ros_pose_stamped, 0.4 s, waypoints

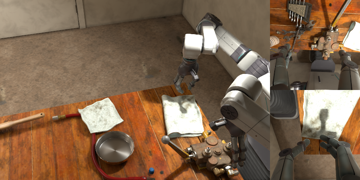R 509 -280 941, 0 0 -100, 100 5 0, 27, tips 0 -22 146, 12 21 147, -12 21 147. L 550 129 1064, 0 0 -100, 0 -100 0, 126, tips 0 75 145, 12 -74 147, -12 -74 147. Camera 994 623 1853, -20 -71 -68, -96 27 0
right_pose: {position: {x: 0.5087, y: -0.2803, z: 0.9414}, orientation: {x: -0.690, y: -0.724, z: 0.000, w: 0.000}}
right_gripper: {position: 0.0266}
right_thumb: {thumb_x: 0.0000, thumb_y: -0.0225, thumb_z: 0.1456}
right_index: {index_x: 0.0115, index_y: 0.0210, index_z: 0.1465}
right_middle: {middle_x: -0.0115, middle_y: 0.0214, middle_z: 0.1470}
left_pose: {position: {x: 0.5497, y: 0.1290, z: 1.0639}, orientation: {x: -1.000, y: 0.000, z: 0.000, w: 0.001}}
left_gripper: {position: 0.1261}
left_thumb: {thumb_x: 0.0000, thumb_y: 0.0751, thumb_z: 0.1454}
left_index: {index_x: 0.0115, index_y: -0.0740, index_z: 0.1466}
left_middle: {middle_x: -0.0115, middle_y: -0.0740, middle_z: 0.1466}

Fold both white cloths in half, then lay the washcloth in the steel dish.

right_pose: {position: {x: 0.5710, y: -0.2857, z: 0.9645}, orientation: {x: -0.418, y: -0.908, z: -0.002, w: -0.003}}
right_gripper: {position: 0.0271}
right_index: {index_x: 0.0115, index_y: 0.0211, index_z: 0.1466}
right_middle: {middle_x: -0.0115, middle_y: 0.0213, middle_z: 0.1471}
left_pose: {position: {x: 0.5507, y: 0.1289, z: 1.0628}, orientation: {x: -1.000, y: 0.000, z: 0.000, w: 0.001}}
